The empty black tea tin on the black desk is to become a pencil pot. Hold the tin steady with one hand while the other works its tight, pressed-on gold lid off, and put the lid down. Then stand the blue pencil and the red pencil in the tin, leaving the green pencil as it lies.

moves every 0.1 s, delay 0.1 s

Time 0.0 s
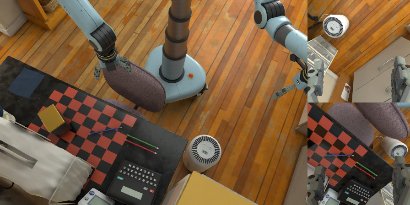C568 R459711367500600501596499528104e416605413 L632723351500600500596500528104e611692424

hold
R500499499500501500500
R498499494499505498500
R494498486499512496500
R488497477498520493500
R483496469497527490500
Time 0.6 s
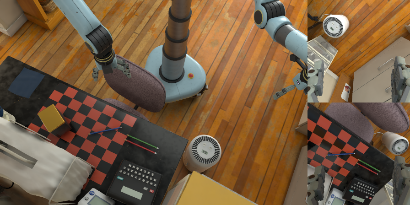C568 R457710361506600499599494512104e413608414 L632723351500600500596500528104e611692423

R477495463497534486500 L500499501
R469495459498541483500
R460497459500545481500
R452500460501548478500
R445504464503550475500
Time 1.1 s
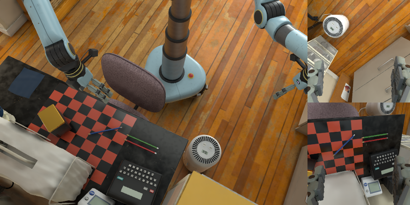C568 R440708340532593484574465443104e401626421 L632723351500600500596500528104e612692424

R439509470504551473500
R435515478505550472500
R435522487506548472500
R438527494506545472500
R444530500506540474500
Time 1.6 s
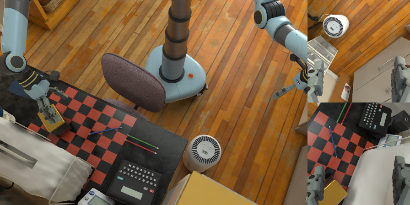C568 R407717330550575457482460410104e395651429 L632723351500600500596500528104e612692424

R451530506506535476500
R460529509505529480500
R470524509504522485500
R480518507502515489500
R489510505501509494500
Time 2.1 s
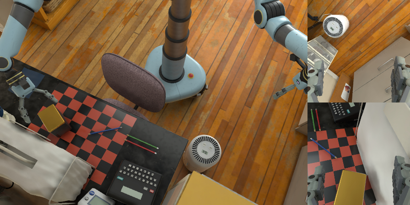C568 R388730333549562439433483428104e396668434 L632723351500600500596500528104e612692424

R496504502
hold
hold
hold
R500500501 L500500500
R500505501e500506499 L500506500e500506500
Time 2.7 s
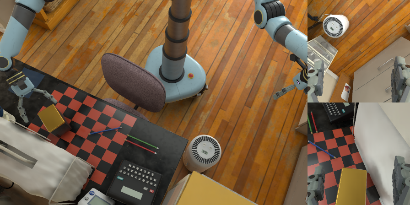C568 R387732333548561438430484430104e396668434 L632723351500600500596500528104e612692424

R500513500e500514499 L500514500e500515500
R500519500e500518499 L500520500e500521499
R500517500e499516499 L500517500e500519499
R500509500e500509499 L500509500e500511499
hold
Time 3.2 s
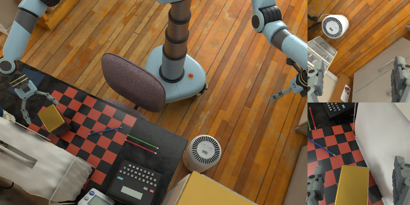C568 R387739333548561438430484430104e396675434 L632730351500600500596500528104e611700423

hold
hold
L500500500
hold
R500503500
R500510500
